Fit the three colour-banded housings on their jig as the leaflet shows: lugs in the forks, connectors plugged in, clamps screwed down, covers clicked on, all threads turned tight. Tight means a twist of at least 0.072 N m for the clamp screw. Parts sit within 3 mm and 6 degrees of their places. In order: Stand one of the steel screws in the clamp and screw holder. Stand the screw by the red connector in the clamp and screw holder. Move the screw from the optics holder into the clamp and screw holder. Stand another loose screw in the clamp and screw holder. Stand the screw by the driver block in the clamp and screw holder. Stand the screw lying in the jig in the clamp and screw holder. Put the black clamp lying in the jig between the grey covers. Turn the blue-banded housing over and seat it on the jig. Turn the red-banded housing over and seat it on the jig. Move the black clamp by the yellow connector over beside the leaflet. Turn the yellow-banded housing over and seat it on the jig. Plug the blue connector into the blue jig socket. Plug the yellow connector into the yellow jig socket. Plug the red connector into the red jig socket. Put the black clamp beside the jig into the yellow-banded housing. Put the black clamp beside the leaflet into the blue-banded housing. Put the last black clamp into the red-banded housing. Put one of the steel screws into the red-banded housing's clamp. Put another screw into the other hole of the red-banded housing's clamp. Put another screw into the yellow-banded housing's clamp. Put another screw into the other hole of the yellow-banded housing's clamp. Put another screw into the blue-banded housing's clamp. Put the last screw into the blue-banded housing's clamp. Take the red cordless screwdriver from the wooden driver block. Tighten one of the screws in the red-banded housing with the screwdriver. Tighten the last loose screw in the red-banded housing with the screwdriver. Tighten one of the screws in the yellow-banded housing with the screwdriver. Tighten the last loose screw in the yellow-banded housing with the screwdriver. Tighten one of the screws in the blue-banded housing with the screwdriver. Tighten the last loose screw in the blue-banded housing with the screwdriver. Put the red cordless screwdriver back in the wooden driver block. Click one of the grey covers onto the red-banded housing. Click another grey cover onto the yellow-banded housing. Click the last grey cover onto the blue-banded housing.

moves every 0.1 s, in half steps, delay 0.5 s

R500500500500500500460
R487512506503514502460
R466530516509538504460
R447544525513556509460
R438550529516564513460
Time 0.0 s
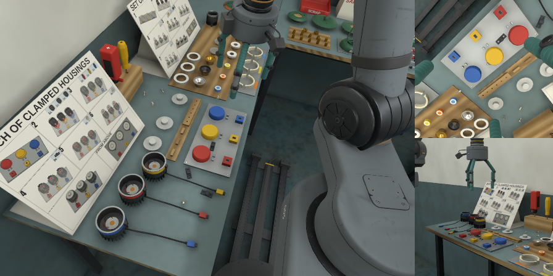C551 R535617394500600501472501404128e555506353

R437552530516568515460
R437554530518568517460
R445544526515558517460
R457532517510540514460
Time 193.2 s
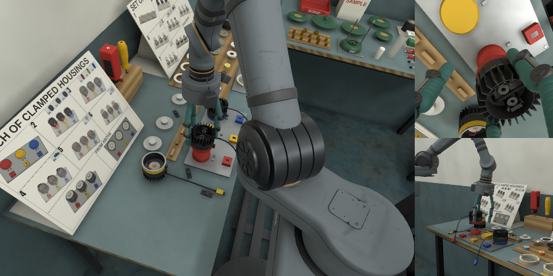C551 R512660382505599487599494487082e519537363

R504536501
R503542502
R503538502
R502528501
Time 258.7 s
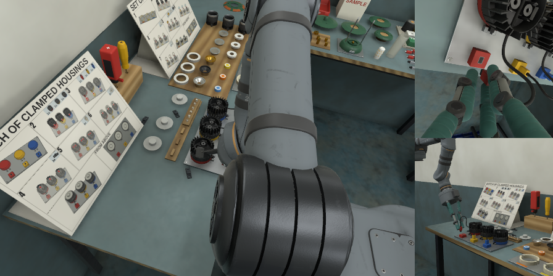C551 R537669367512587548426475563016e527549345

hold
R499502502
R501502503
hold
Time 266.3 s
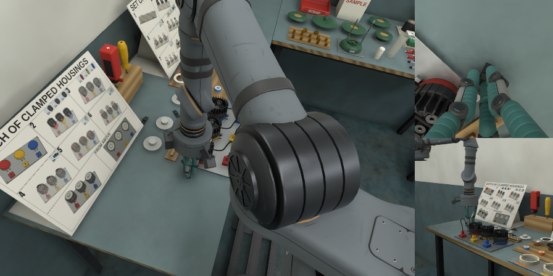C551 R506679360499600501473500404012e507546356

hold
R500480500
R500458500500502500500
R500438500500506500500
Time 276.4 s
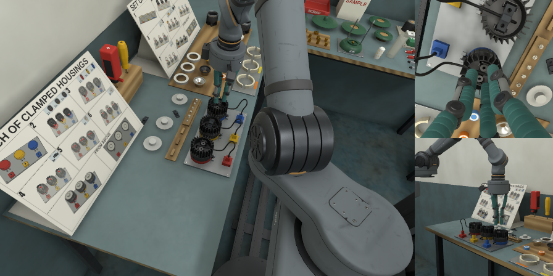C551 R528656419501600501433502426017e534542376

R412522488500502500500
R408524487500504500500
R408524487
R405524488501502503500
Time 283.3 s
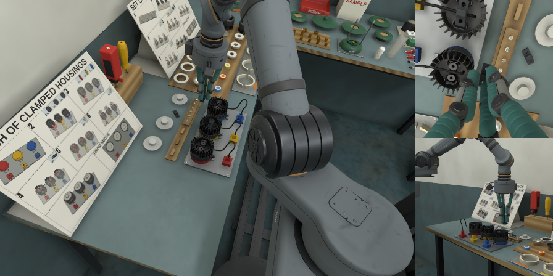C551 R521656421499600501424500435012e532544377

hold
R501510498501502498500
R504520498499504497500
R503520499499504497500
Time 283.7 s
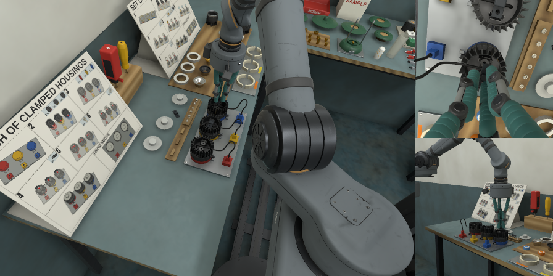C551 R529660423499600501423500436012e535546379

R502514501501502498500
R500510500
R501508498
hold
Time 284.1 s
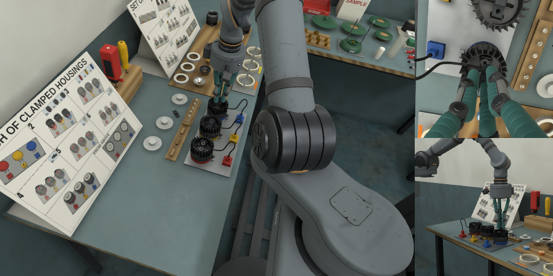C551 R529661422500600501422501437012e535547380

R500502500
hold
hold
hold
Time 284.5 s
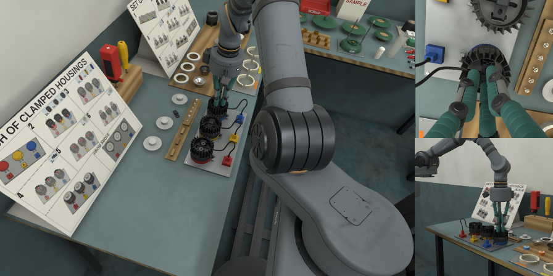C551 R530664423501600501421502438012e534549380

R500502500500500500510
R500502500500500500504
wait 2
R500486500
R500462500500502500500
R483452501500518500504
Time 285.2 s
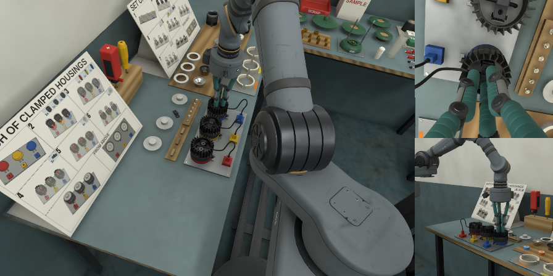C551 R530665422501600501421502438015e534549381

R454462501500544500500
R423478500500560500500
R405492502500564500500
R401504502500568500500
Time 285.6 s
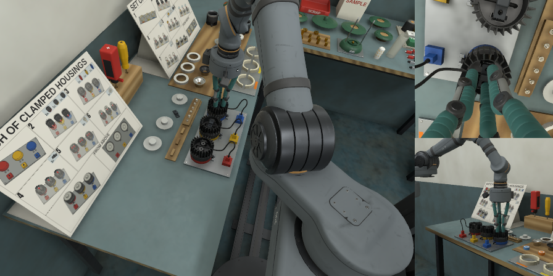C551 R530664422501600501421502438016e534548380

R403516501499572502500
R418534501501574503500
R440556501502574501500
R463566502502566501500
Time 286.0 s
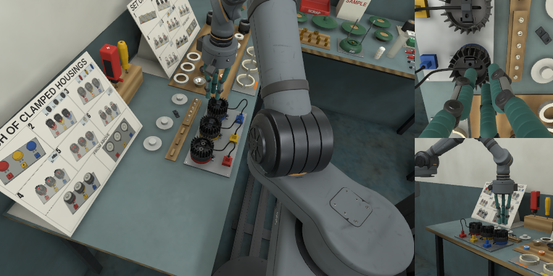C551 R518655423501600501405501468020e526547376

R483562501502550501500
R496544502503532502500
hold
hold
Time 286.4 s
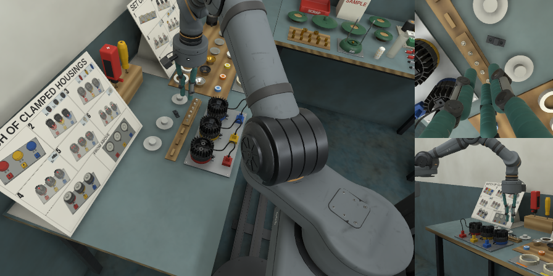C551 R499661423501600500402501522020e514558376

R498500499
R500502500500500500500
R500500500
hold
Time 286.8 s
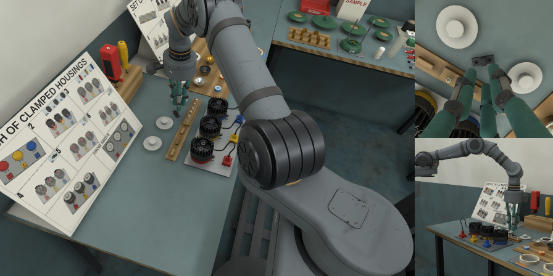C551 R495672423500600500415500552020e512565377

R497504498
R490514493
R486520493499502502500
R486520493
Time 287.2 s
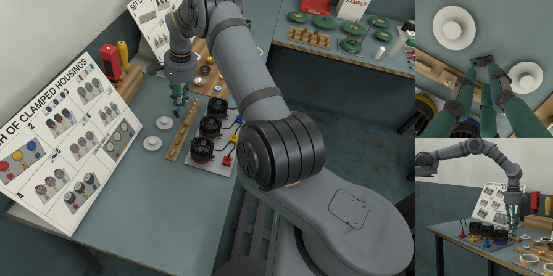C551 R495672423500600501415500552020e512565377

R493520496
R497520498
R499514502
hold
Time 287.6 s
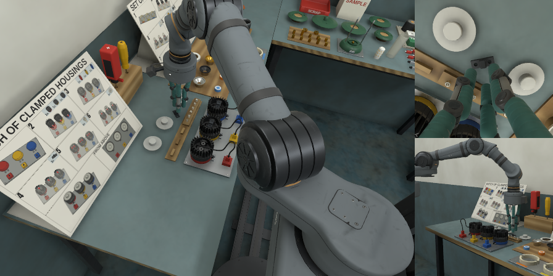C551 R494674422500600501415500552020e511566377

R502502501500500500487
hold
R500504500
hold
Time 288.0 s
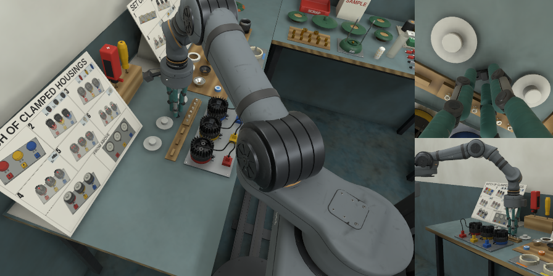C551 R492678421499600500415500553020e510569377

hold
hold
hold
hold
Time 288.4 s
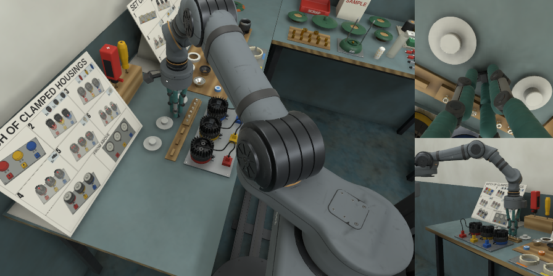C551 R492679421500600500415500553014e510570377

hold
hold
hold
hold
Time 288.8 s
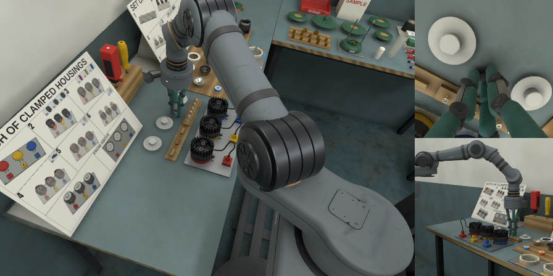C551 R492679422499600500415499553012e510570377

R500482500
R500460500501502498500
R500442500501508498500
R502432497500516500500
R507424486499528502500
R516424468498536499500
R530450440498538499500
R541480419498536499500
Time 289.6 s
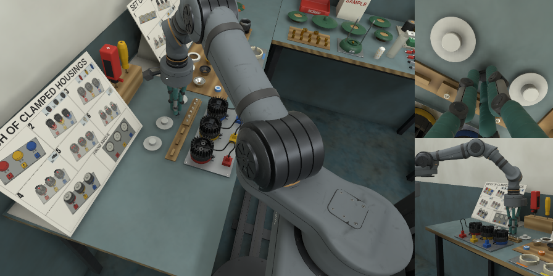C551 R492673422500600501416499554012e510564376

R547496411498534499500
R549498410497532498500
R549500410497532498500
R548502409497534498500
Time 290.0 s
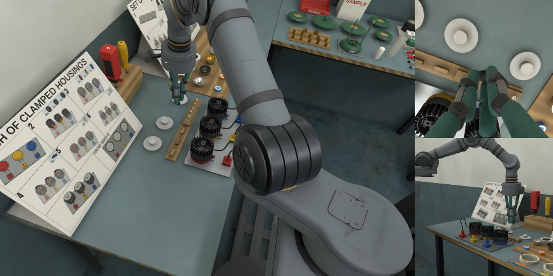C551 R494659419499600502427498568012e512553370

R547502411498532499500
R545502417498530499500
R532514440498528499500
R519526464497522498500
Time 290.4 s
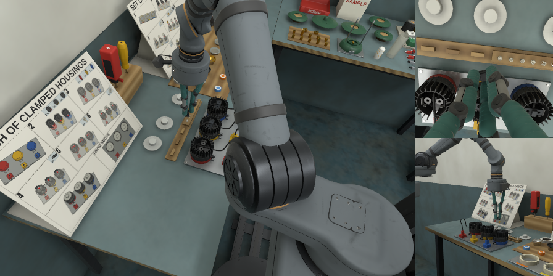C551 R505656398499600502450498586012e517539356

R507522486
R502508497
R501500498500500500500
hold
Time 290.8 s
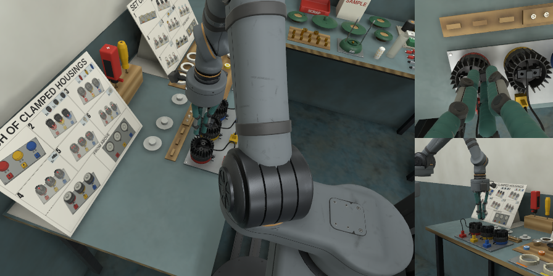C551 R513656381499600502469498595012e520534348

hold
R497508501
R498514499
R498516499
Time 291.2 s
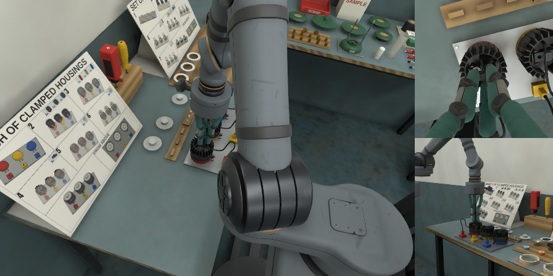C551 R516660377500600500478500598012e521535347

R500514500
R500512500
R500508500
R500506500
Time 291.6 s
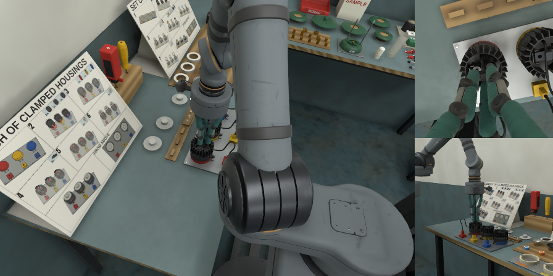C551 R516661377499600500479500598012e520536348

R500506500
hold
R500502500
hold
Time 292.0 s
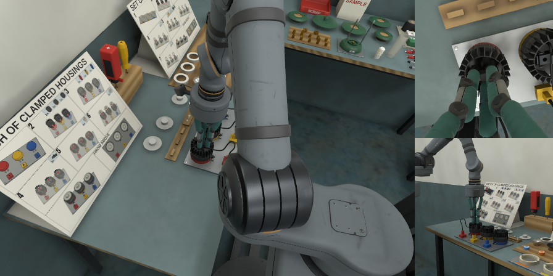C551 R516664376499600500479500598012e520538350

hold
hold
R500502500500500500510
R500502500500500500504
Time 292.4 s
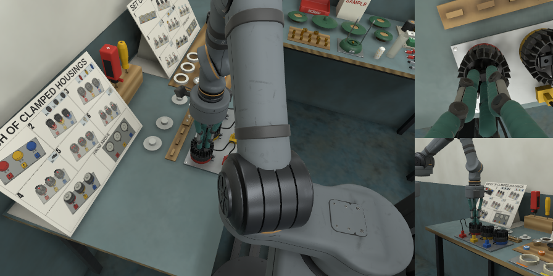C551 R516665377499600501479499598012e520538350

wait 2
R500486500
R500462500500498500500
R493452514500492500500
R484462542500482500500
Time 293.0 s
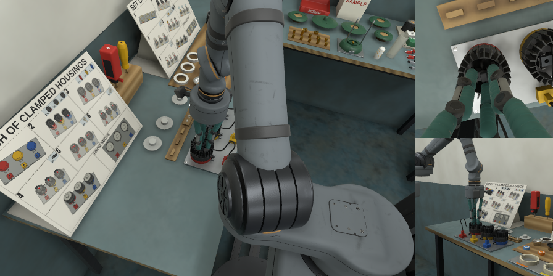C551 R516665376499600500479499598016e520538350

R473478571498474499500
R465492590498470499500
R462504595500470500500
R463510593502470501500
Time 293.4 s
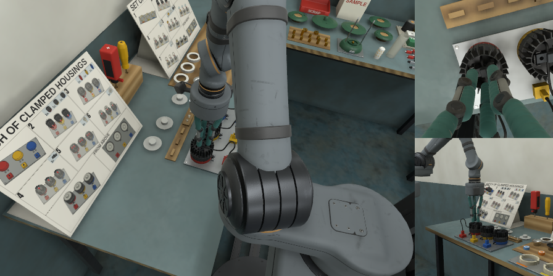C551 R515658378499600501476499597016e520534347

R467528583502468501500
R475556567501464503500
R483570544502468504500
R493562522503476502500
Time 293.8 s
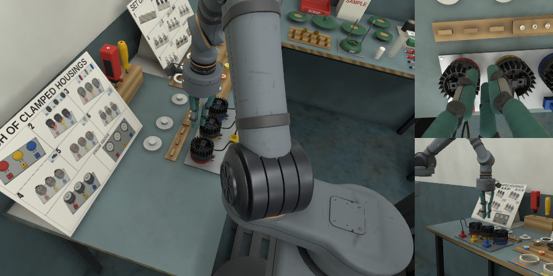C551 R508656395501600500456500590016e517539356

R498542506503486502500
R500520500
hold
hold
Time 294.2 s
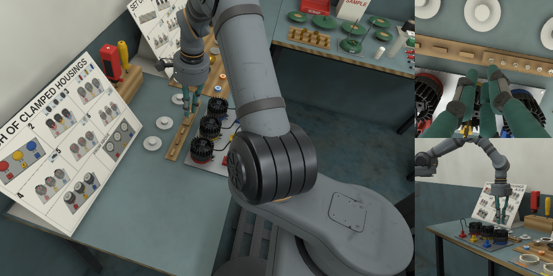C551 R503664409501600499437501578016e515548366

hold
R500508500
R500516500
R499520502
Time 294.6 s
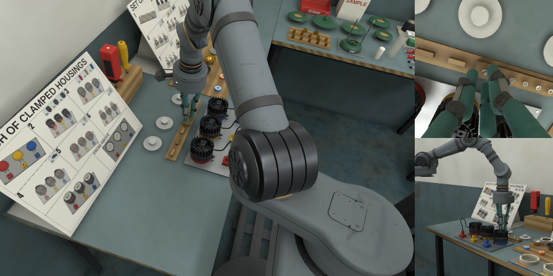C551 R503671411500600500431499572016e514556371

R499516502
hold
R500502500503498499491
R500502500
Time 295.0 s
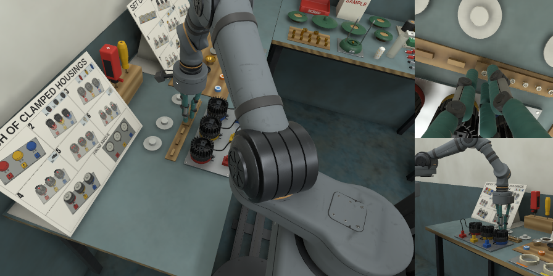C551 R503673411499600500431499572016e514556371

R500504500500500500500
hold
hold
R500502500500500500497
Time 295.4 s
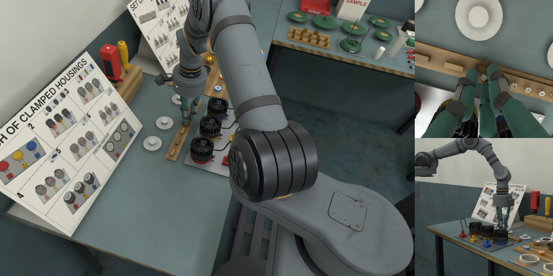C551 R502675411500600501431499572015e514558371

hold
hold
hold
hold
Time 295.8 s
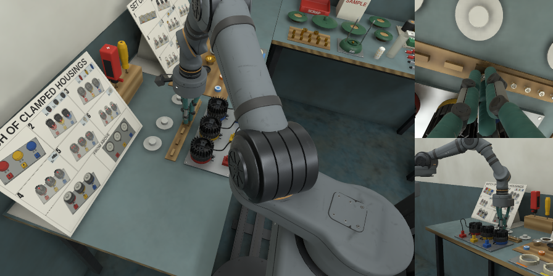C551 R503676411500600501431499572007e514558371

hold
hold
R500488500
R500472500500502500500
R500456500500508500500
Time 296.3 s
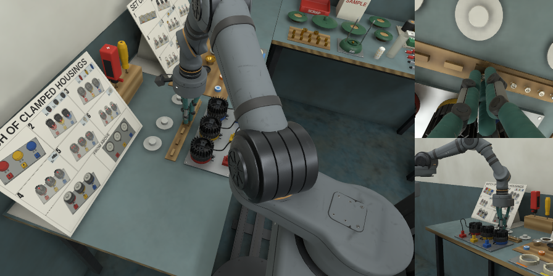C551 R503676411500600501431499572007e514558371

R501444498500518500500
R504430491498538499500
R509422479498556499500
R520442451498562499500
R533472424498564499500
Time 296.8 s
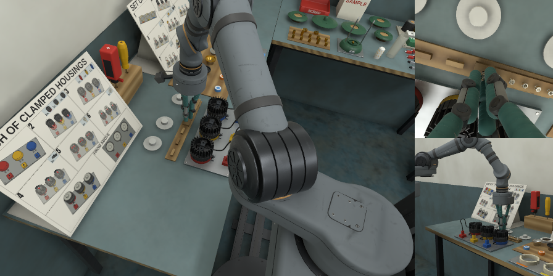C551 R503670411499600502433498574007e515554370

R541492409498562499500
R540500407498558499500
R541504409498558499500
R537512419498556499500
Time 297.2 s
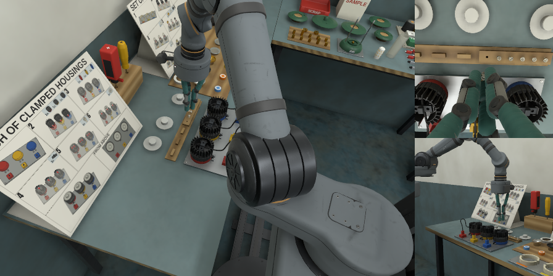C551 R504656408500600502458498591007e516546364

R521528449498540499500
R508540481498522499500
R501530498
R499512502498502499500
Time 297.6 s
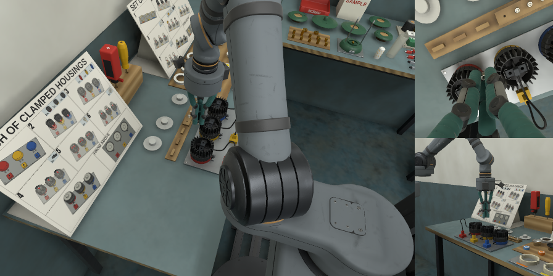C551 R513655386500600502508498600007e520535348

R500500500
hold
R500500500
R500502500
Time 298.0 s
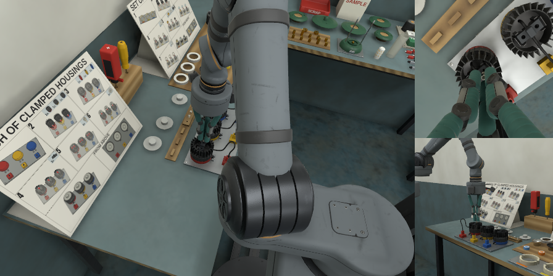C551 R516661379500600501528499596007e521536347

hold
hold
hold
R500502500
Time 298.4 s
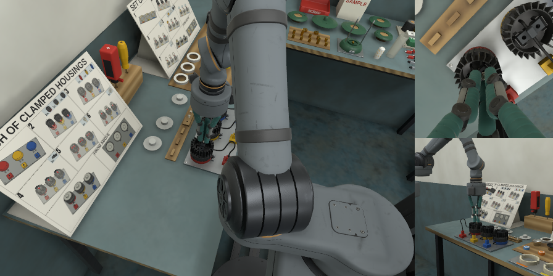C551 R516661379500600501528499596007e521537348

hold
R500502500
R500502500
R500502500
R500502500
R500504500
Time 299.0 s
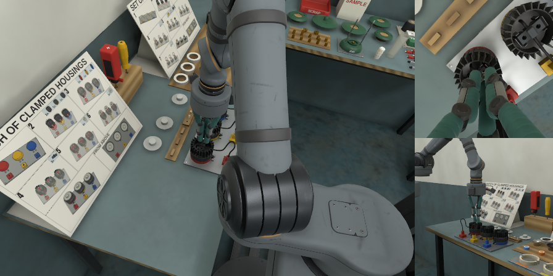C551 R516662379500600501528499596007e521537348

R500506500
hold
hold
hold
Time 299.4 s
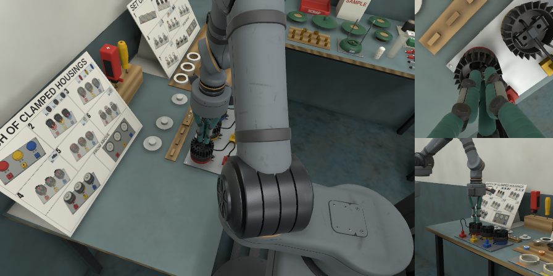C551 R516662379500600501528499596007e521538348

R500500500500500500506
hold
hold
hold
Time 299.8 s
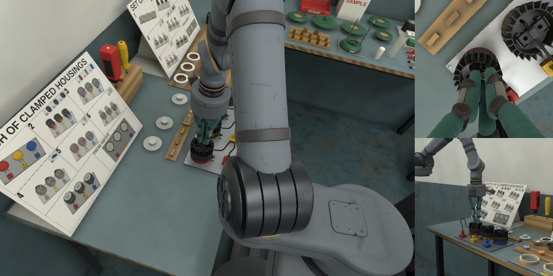C551 R516663379500600501528499596007e521538349

R501488498500498500500
R501466498500494500500
R493458517500482500500
R483468548500464500503
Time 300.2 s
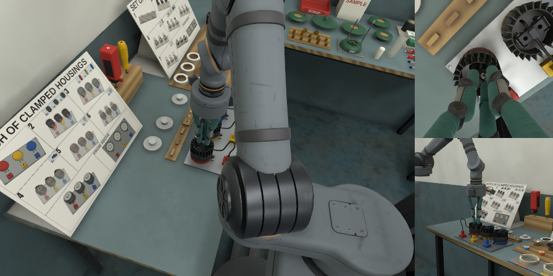C551 R516663379500600501528499596013e521538349

R474484579500452500500
R469496594500448500500
R466502599500444500500
R466508599500442500500
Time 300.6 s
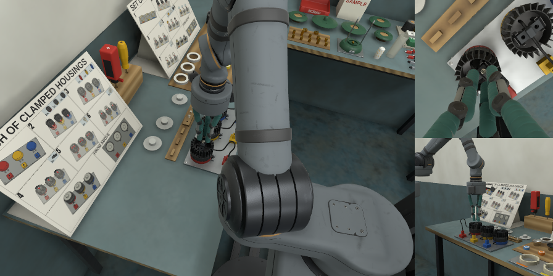C551 R516657380500600501522499598013e521535347

R469528590501438503500
R476558573501432503500
R485572548503438502500
R492566523503454502500
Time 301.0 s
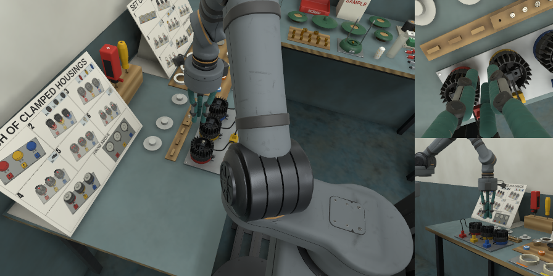C551 R510655399501600501483499599016e518540357

R497544505503474502500
R500520500503490502500
hold
hold
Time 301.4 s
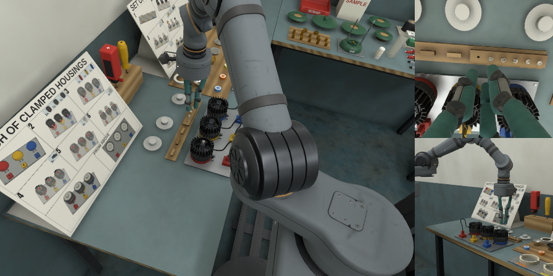C551 R505663414501600500444501583016e517550369

hold
R500510500
R499518502
R499520502
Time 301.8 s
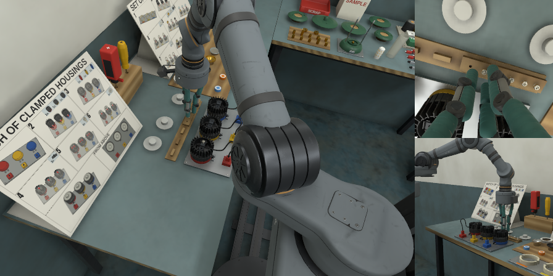C551 R504671416500600501431499572016e516557373

R500514500
R501508498
R501504498499500502491
R500502500
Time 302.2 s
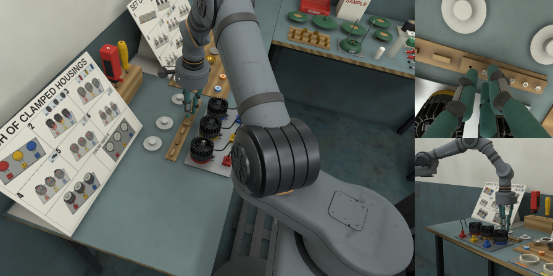C551 R504673416500600501431499572016e516558373

R501504503
hold
hold
hold
